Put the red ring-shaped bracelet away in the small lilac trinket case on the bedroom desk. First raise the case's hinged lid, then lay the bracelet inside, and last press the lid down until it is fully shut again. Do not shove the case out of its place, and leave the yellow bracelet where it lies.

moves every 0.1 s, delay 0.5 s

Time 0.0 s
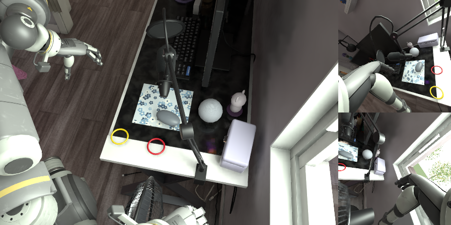C559 R499653274500600500584500554081t513490603i518589604m503590605r489590602l476588586e442645202 L437647378500600500416500446080t513510603i518411604m503410605r489410602l476412586e392622439

hold
R499498500e498496499 L499498500
R498492499500500499500e494488497 L498492499500500499500e498496498
R498486498501500499500e493480496 L497486498501500499500e495493495
R498481498501500499500e495475494 L497481498501500499500e491488493
R498477498e497472495 L498477498e487485492
R498475499e501473496 L499475499500500500500e487485492
R500475501500500500500e503476497 L500475500e487484491
R500477500e503479497 L500478499e486484492
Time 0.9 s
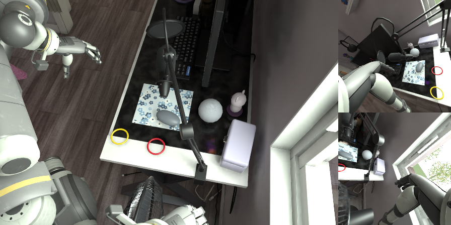C559 R499651274501600500584499554081t513490603i518589604m503590605r489590602l476588586e440643202 L436644378501600500416501446080t513510603i518411604m503410605r489410602l476412586e391621438

R500480499e503481498 L500480500e486485492
R500480500e503481498 L500480501e487485492
R500481501e503482499 L500481500e487486493
R500481501e503483499 L500481500e488485492
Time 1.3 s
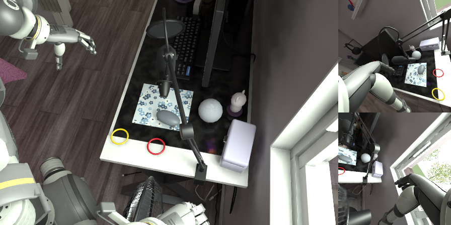C559 R498640274502600501584498554081t513490603i518589604m503590605r489590602l476588586e439631200 L435633377502600501416502446080t513510603i518411604m503410605r489410602l476412586e386614435

R501480500e504484500 L501480500e489484492
R501481500e503484500 L501482500e489485493
R501480501e503484501 L501480501e490484492
R501480501e504484502 L501479501e491484493
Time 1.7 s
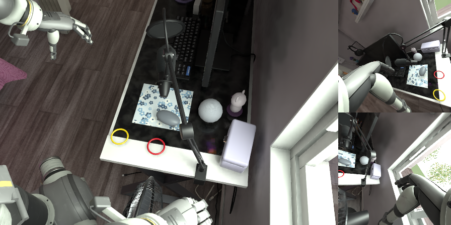C559 R498630273502600501584498554081t513490603i518589604m503590605r489590602l476588586e441622199 L435624377502600501416502446080t513510603i518411604m503410605r489410602l476412586e380607431

R501482501e503484502 L501482500e492485493
R501482501e502484502 L501483500e493485493
R501480500500500500500e503484503 L501481501e494485494
R501483500499500501500e503486503 L501482501499500500500e495486495
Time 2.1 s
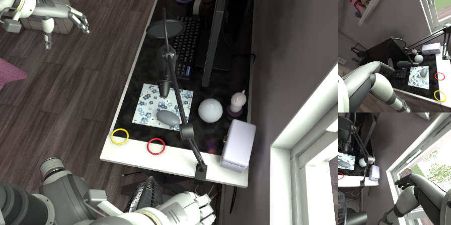C559 R498621274502600501584498554081t513490603i518589604m503590605r489590602l476588586e442614199 L435615377502600501416502446080t513510603i518411604m503410605r489410602l476412586e375600428

R501486501e502486503 L502485501499500501500e496488495
R501485502e501486502 L502485501e498488495
R501484501e502487503 L501484501e498489495
R501485500500500500500e501486502 L501486501500500500500e499491496
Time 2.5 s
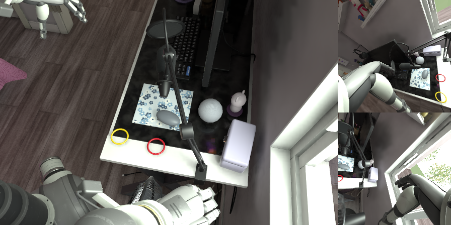C559 R498612274502600501584498554081t513490603i518589604m503590605r489590602l476588586e444607200 L435606377502600501416502446080t513510603i518411604m503410605r489410602l476412586e372593425

R501491501e498484500 L501490501e500493497
R502495501e499490500 Le502501498
R501499500
R500500500500500501500
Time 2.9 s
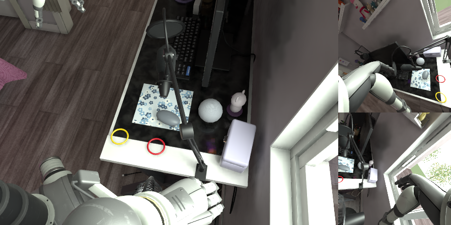C559 R499605274501600500584499554081t513490603i518589604m503590605r489590602l476588586e445601201 L436599377501600500416501446080t513510603i518411604m503410605r489410602l476412586e370587423

R500499500 L501498500500500500500
hold
hold
R496505508502499503500
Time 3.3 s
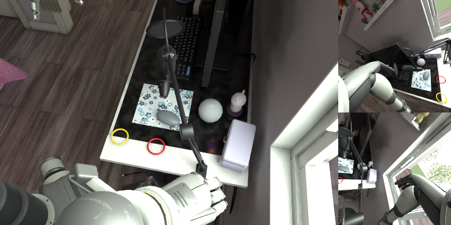C559 R499602274500600500584500554081t513490603i518589604m503590605r489590602l476588586e445595201 L436596378501600500416500446080t513510603i518411604m503410605r489410602l476412586e370585421

R492512516504498507500
R487519524506497512500 L500500500
R481523530508496515500
R475527536509496520500
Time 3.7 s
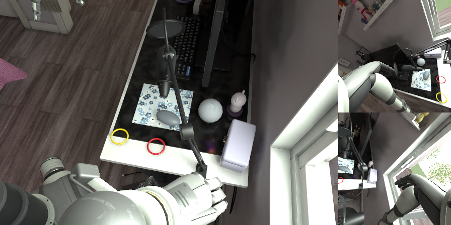C559 R499602274500600500584500554081t513490603i518589604m503590605r489590602l476588586e445596201 L437596378501600500416500446080t513510603i518411604m503410605r489410602l476412586e370585421

R469528540510496524500
R465527539510497526500
R464525536510498527500
R463521533509498528500
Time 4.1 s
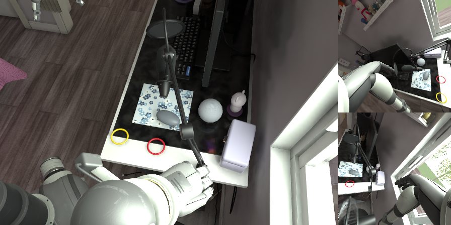C559 R494608283486599507582507557081t513490603i518589604m503590605r489590602l476588586e447598203 L437596378501600500416500446080t513510603i518411604m503410605r489410602l476412586e370585421

R462517531508499528500
R462514528506500529500
R462511525505500530500
R463508523504500530500
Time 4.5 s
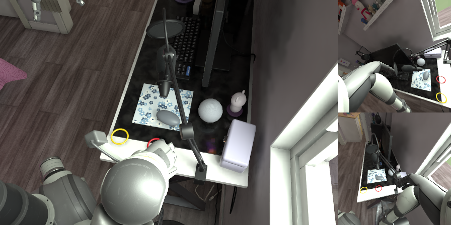C559 R479620300451585520572527564081t513490603i518589604m503590605r489590602l476588586e452604209 L437596378501600500416500446080t513510603i518411604m503410605r489410602l476412586e370585421

R464506521503500531500
R466503520501500532500e501519511
R468500518500500532500
R471498516500500532500
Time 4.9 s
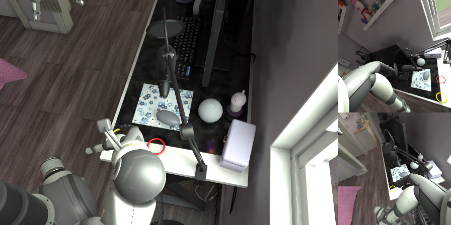C559 R461626314420553527555548569081t513490603i518589604m503590605r489590602l476588586e454613214 L437596378501600500416500446080t513510603i518411604m503410605r489410602l476412586e370585421

R473497514499500532500
R476496513497500532500
R478495513496499533500
R481494512495499533500
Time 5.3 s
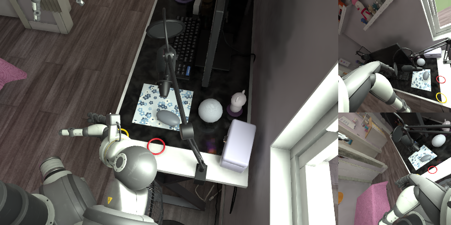C559 R445627324405509529527565571081t513490603i518589604m503590605r489590602l476588586e455622219 L437596378501600500416500446080t513510603i518411604m503410605r489410602l476412586e370585421

R484494511495498533500
R487495510495497533500
R489495509494497533500e489520507
R491496509493496533500e488519507
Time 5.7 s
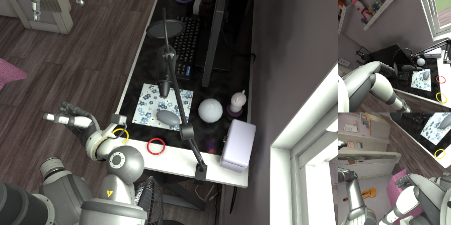C559 R434624330412462529492572569081t513490603i518589604m503590605r489590602l476588586e454632224 L437596378501600500416500446080t513510603i518411604m503410605r489410602l476412586e370585421

R493497509493495533500e485521508
R495499509493494534500e483521508
R497501509493493534500e482521507
R498503508494493533500e481521507
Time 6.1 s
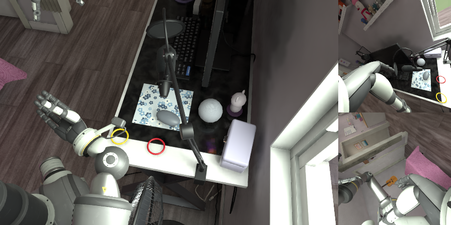C559 R428620335441425530454562563081t513490603i518589604m503590605r489590602l476588586e449643228 L437596378501600500416500446080t513510603i518411604m503410605r489410602l476412586e370585421

R499504508494492533500
R499505509494491533500
R499507509494491533500
R499510508495490533500
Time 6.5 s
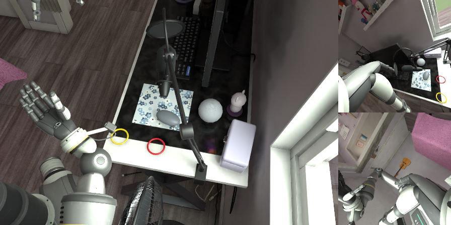C559 R427618339482408536423536552081t513490603i518589604m503590605r489590602l476588586e443651232 L437596378501600500416500446080t513510603i518411604m503410605r489410602l476412586e370585421

R498511508495489533500
R498512509496489533500e477514504
R497513508497489533500
R496513507498489529500
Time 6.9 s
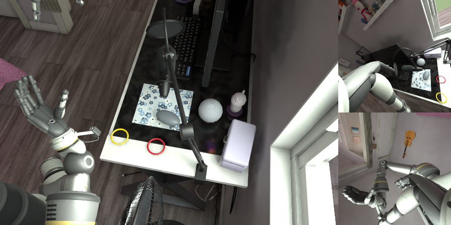C559 R428621344524414545408495540081t513490603i518589604m503590605r489590602l476588586e434660235 L437596378501600500416500446080t513510603i518411604m503410605r489410602l476412586e370585421

R496511506498491524500
R497509505499493518500
R498507503500495513500
R499503502500497507500
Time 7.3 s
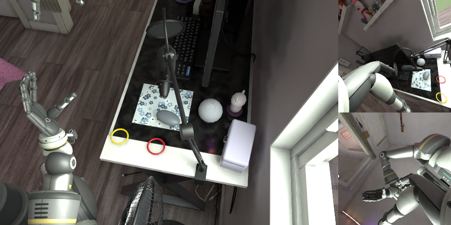C559 R428626348554438556417451526081t513490603i518589604m503590605r489590602l476588586e423668237 L437596378501600500416500446080t513510603i518411604m503410605r489410602l476412586e370585421

hold
R500500500
hold
hold
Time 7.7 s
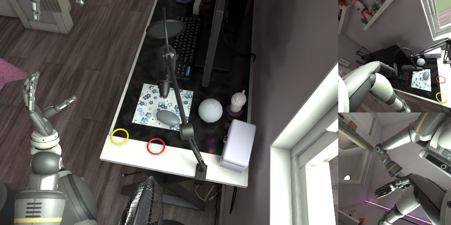C559 R427632351564459565435426517081t513490603i518589604m503590605r489590602l476588586e414672238 L437596378501600500416500446080t513510603i518411604m503410605r489410602l476412586e370585421

Rt500497499i500504498m500501499
Rt500490495i500511494m500507496r500504498l500502499
Rt500484491i500515491m500512493r500509495l499506496
Rt499483488i500519487m500517489r500516490l498513490
Rt499488490i500514488m500512491r500517488l498514487
Ri500509491m500510492l499510490
Ri500504495r500506494
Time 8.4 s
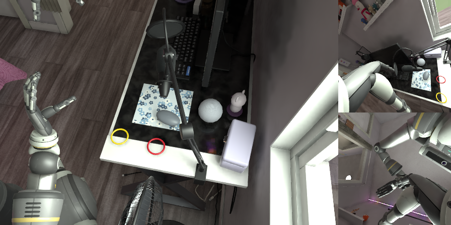C559 R427632351564462566438423516081t513489603i518589604m503590605r489590602l476588586e413672239 L437596378501600500416500446080t513510603i518411604m503410605r489410602l476412586e370585421

Rt501499499l500503496
Ri500501499r500501499l499503496
R500504500l499503496e496504500 L500504500e503507500
R500510500e490512500 L501510500e506517500
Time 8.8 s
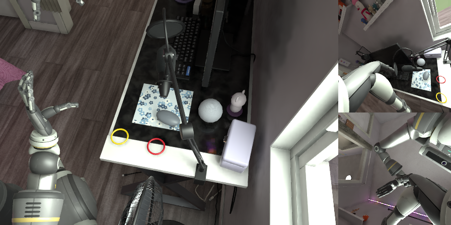C559 R427632351564462566438424516081t512471592i518607595m503606595r489605593l475598578e413672239 L437596378501600500416500446080t513510603i518411604m503410605r489410602l476412586e370585421

R501516501e487520501 L501516501500500501500e509524501
R501520501499500501500e488524501 L501521502e510529502
R501525501e489524500 L502526501e511532504
R501526500e491523501 L502527500499500500500e510531504
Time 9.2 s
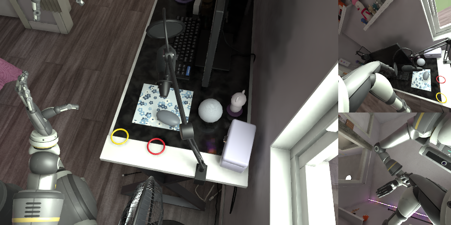C559 R427632351564462566438424516081t512469589i518610590m503611591r489611588l475602573e413672239 L437596378501600500416500446080t513510603i518411604m503410605r489410602l476412586e370585421

R500523500e493522501 L501524501499500501500e509526505
R500522500e495521501 L501522501e508521506
R500520500e496520501 L501520500e508517507
R501519500500501501500e497520501 L500520500e507515508
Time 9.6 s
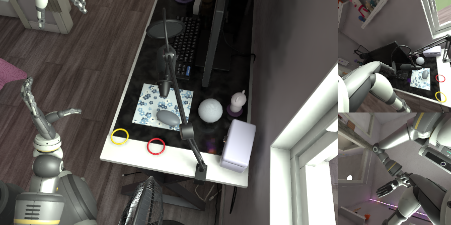C559 R427639351565463566438423517081t513469589i518610590m503611591r489611588l474604572e408680239 L437603378500600500416500446080t513510603i518411604m503410605r489410602l476412586e374595422

R501520501e497520501 L500521501e507514509
R500521501500500500500e497519500 L501521501e508514509
R500519500e497518500 L501518501e509513509
R500519499e497518500 L500519500e509512509
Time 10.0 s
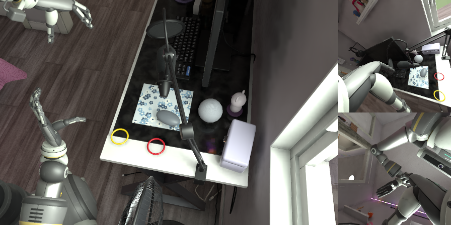C559 R427651351565463567438423517081t513469589i518610590m503611591r489611588l474604571e405690239 L438614378499600499416498446080t513510603i518411604m503410605r489410602l476412586e378607424

R500519500e498518500 L499520500e509512509
R500519500e498517500 L500519500e510511509
R500519500e498516500 L500518499e511510509
R499518499e497515500 L499518499e511509509
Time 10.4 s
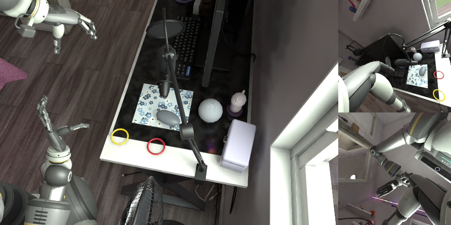C559 R428660351566464566439423518081t513469589i518610590m503611591r489611588l474604571e403698240 L438623379499600499416499446080t513510603i518411604m503410605r489410602l476412586e381614428

R499516500e497515500 L498516499e511508509
R499512500501500499500e497515501 L497511499500500499500e513506507
R499506499e496510501 L497504498501500499500e510502504
R499501499501500499500e496504501 L497500498e504498501
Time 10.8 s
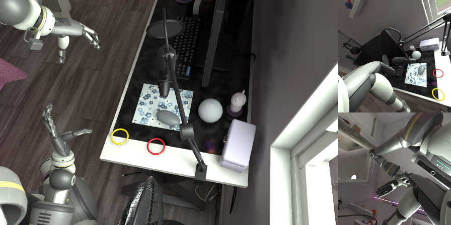C559 R428668351566464566439423518081t513469589i518610590m503611591r489611588l474604571e402706240 L438632379499600499416499446080t513510603i518411604m503410605r489410602l476412586e386619432

Re498500501 L498498498
hold
hold
R501501500
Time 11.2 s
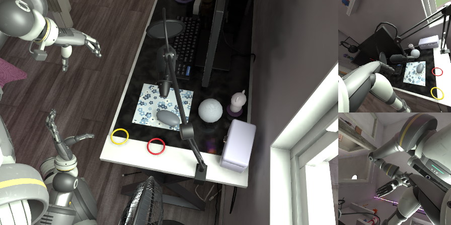C559 R427676351565463566439423517081t513469589i518610589m503611591r489611588l474605571e401713240 L437639378500600499416499446080t513510603i518411604m503410605r489410602l476412586e391623436

R502501500
R510503500501501502500
R520506501503503506500
R532509502505505509500
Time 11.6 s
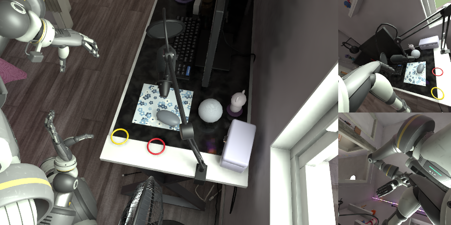C559 R427675351565462566438423517081t513469589i518610589m503611591r489611588l474605571e400714240 L436638378500600500416500446080t513510603i518411604m503410605r489410602l476412586e392622436

R541511503507507511500
R545512504507508513500
R546511506507508514500
R546510507507508514500
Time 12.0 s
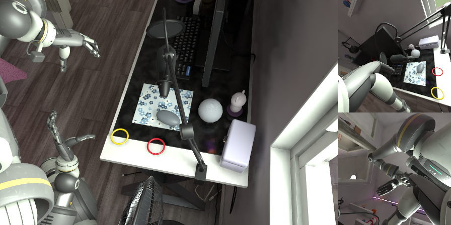C559 R429676351566462565439423517081t513469589i518610589m503611591r489611588l474605571e400714241 L436639378500600500416500446080t513510603i518411604m503410605r489410602l476412586e392622436

R546510507507508514500
R547509507507508513500
R547508508507508513500
R546508509506508514500e507506538
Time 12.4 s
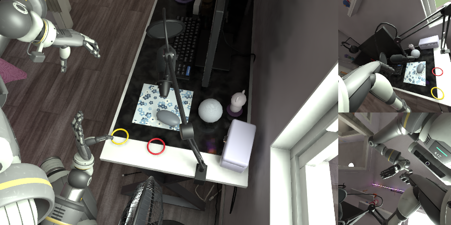C559 R446681352577468555454412514081t513469589i518610589m503611591r489611588l474605571e397718250 L437639378500600500416500446080t513510603i518411604m503410605r489410602l476412586e392622436

R546508510506508514500e517505532
R546509510506508514500e523504530
R545508510505508514500e524502529
R543509510504507514500e525500526
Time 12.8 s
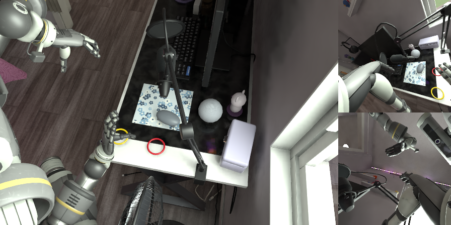C559 R467685354588479542474404507081t513469589i518610589m503611591r489611588l474605571e395722266 L436639378500600500416500446080t513510603i518411604m503410605r489410602l476412586e392622436

R538508508503506512500e524499522
R526506505502505509500e516499515
R515504503501503505500e508499509
R506502501501501502500e503499504
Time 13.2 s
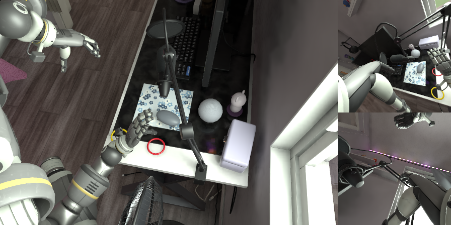C559 R488689357595495529495400499081t513469589i518610589m503611591r489611588l474605571e402724281 L437639378500600500416500446080t513510603i518411604m503410605r489410602l476412586e392622436

Re500500501
hold
hold
R509500505499503504500e505498510
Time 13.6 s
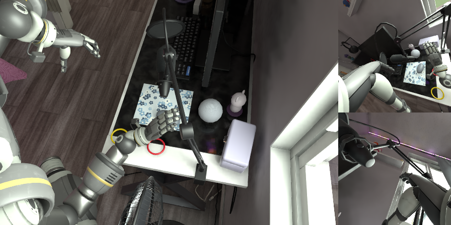C559 R505693361597510520512401493081t513469589i518610589m503611591r489611588l474605571e412724290 L437639378500600500416500446080t513510603i518411604m503410605r489410602l476412586e392623436

R519501511498506508500e512496521
R529506515498509510500e522493527
R535513515497511511500e531491526
R538518511496512512500e537489522
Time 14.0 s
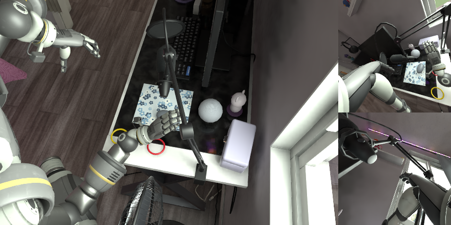C559 R506694361597512520514401492081t513469589i518610589m503611591r489611588l474605571e413724291 L437639378500600500416500446080t513510603i518411604m503410605r489410602l476412586e392623436

R538522506497512513500e538487517
R535522499498510514500e534487512
R531520494499509514500e528489507
R522514492500506511500e520493503
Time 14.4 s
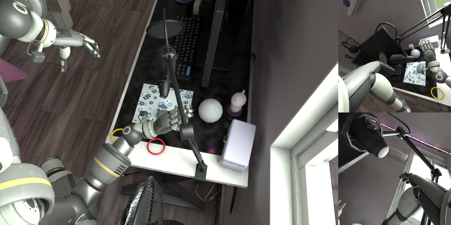C559 R514695364597522511523403492081t513469589i518610589m503611591r489611588l474605571e419722299 L436639378500600500416500446080t513510603i518411604m503410605r489410602l476412586e392623436

R513508494501503507500e511496501
R505503496e504498500
R501500499500501501500e501499500
R500501500
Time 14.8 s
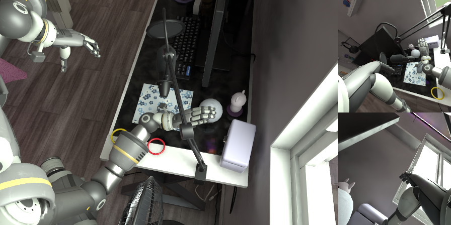C559 R531704366591540493540409491081t513469589i518610589m503611591r489611588l474605571e435716306 L437639378500600500416500446080t513510603i518411604m503410605r489410602l476412586e392622436

hold
R500498500 L499499500500500499500
R500490500501500499500e482494514 L498493498e496494498
R500483500e467483527 L498486498501500499500e493490495
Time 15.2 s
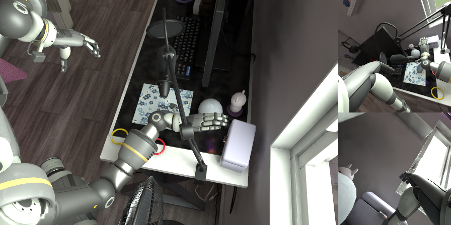C559 R537709363586550488549414487081t513469589i518610589m503611591r489611588l474605571e441714307 L437639378500600500416500446080t513510603i518411604m503410605r489410602l476412586e392622436

R498485500e466475530 L498486499e492491494
R499497499499500501500e471477528 L501494501499500501500e494499497
R500508500e480487520 L504503503
Re491497509
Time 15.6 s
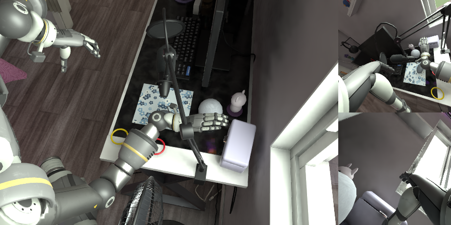C559 R537709363585551487549414487081t513469589i518610589m503611591r489611588l474605571e441714307 L436639378500600500416500446080t513510603i518411604m503410605r489410602l476412586e392622436

hold
hold
hold
Re504502495
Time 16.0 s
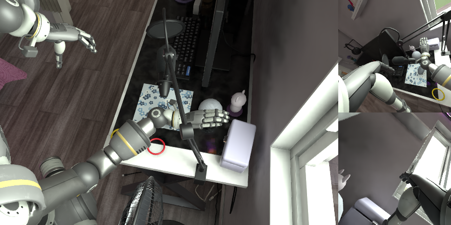C559 R537703363585550488549414487081t513469589i518610589m503611591r489611588l474605571e428705320 L436633377501600500416501446080t513510603i518411604m503410605r489410602l476412586e389619434

Re511505487
Re517507481
R500500500e520507479
Re521505480
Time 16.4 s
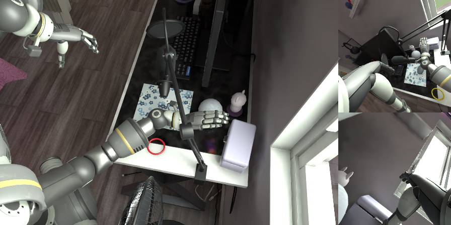C559 R537705363585551488549414487081t513469589i518610589m503611591r489611588l474605571e426704322 L436634378500600500416500446080t513510603i518411604m503410605r489410602l476412586e389620434

Re522502480
Re523500481
Re524498482
Re525496482
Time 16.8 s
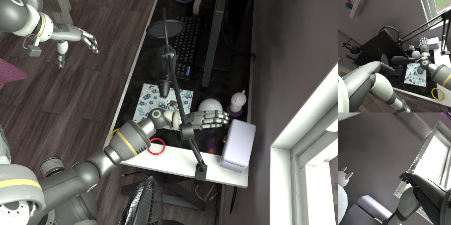C559 R537705363585551488549414487081t513469589i518610589m503611591r489611588l474605571e430706317 L436634378500600500416500446080t513510603i518411604m503410605r489410602l476412586e389620434

R501500499500500501500e523495485
R501501495501500504500e513497489
R501502491502501508500e504500492
R502505486503502512500e500502493
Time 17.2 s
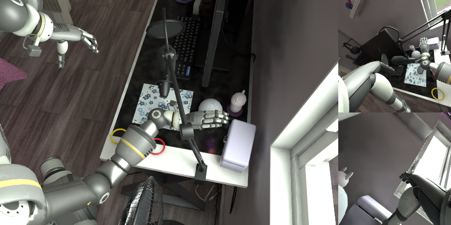C559 R537704363585551488549414487081t513469589i518610589m503611591r489611588l474605571e439707308 L436634378500600500416500446080t513510603i518411604m503410605r489410602l476412586e389620434

R503506482504503514500e503502492
R504507482504504515500e507500491
R507508484503504515500e510497494
R511508488502505516500e509494503
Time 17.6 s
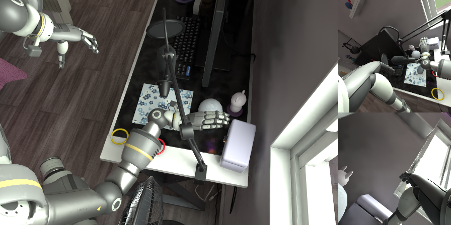C559 R537705362584553488551415486081t513469589i518610589m503611591r489611588l474605571e448706302 L437634378500600500416500446080t513510603i518411604m503410605r489410602l476412586e389620434

R513507493502505516500
R514504499502505515500
R515504500501505515500
R517506500501505515500
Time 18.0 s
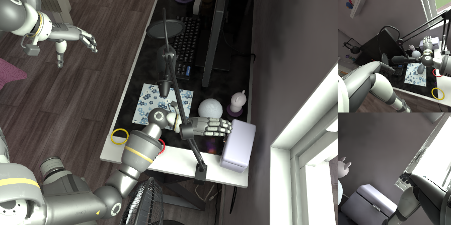C559 R537707357571569488566428480081t513469589i518610589m503611591r489611588l474605571e449706298 L436634378501600499416500446080t513510603i518411604m503410605r489410602l476412586e389620434

R518507501501506515500
R517506503502506515500
R516505502502505514500
R514506501501504512500
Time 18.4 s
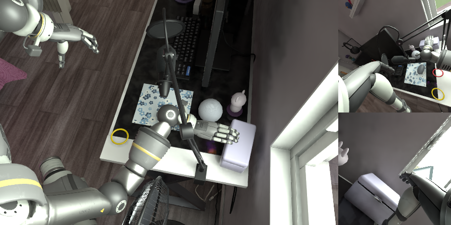C559 R541711354552584487580446472081t513469589i518610589m503611591r489611588l474605571e453703302 L436634378500600500416500446080t513510603i518411604m503410605r489410602l476412586e389620434

R511504501501503509500
R507502501501502506500
R504501500500501503500
hold
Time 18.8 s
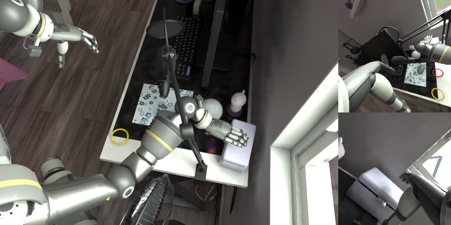C559 R548714354530594485587466464081t513469589i518610589m503611591r489611588l474605571e460693311 L436634378500600500416500446080t513510603i518411604m503410605r489410602l476412586e389620434

hold
R501510500499503501500
R501520500497505502500e507484507
R499522501e506488504
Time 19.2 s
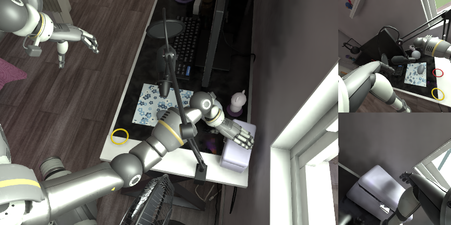C559 R552716355515598486589480459081t513469589i518610589m503611591r489611588l474605571e465684316 L436634378500600500416500446080t513510603i518411604m503410605r489410602l476412586e389620434

R497519500499501500500t500501501i500498502m500498502r500498501l501498503e501498501
R494520500501501503500t500504504i500493506m501493506r500495504l502495505e498504501
R493521500502501505500e498504501
R493523500502501507500t500504503l501496504e499504499
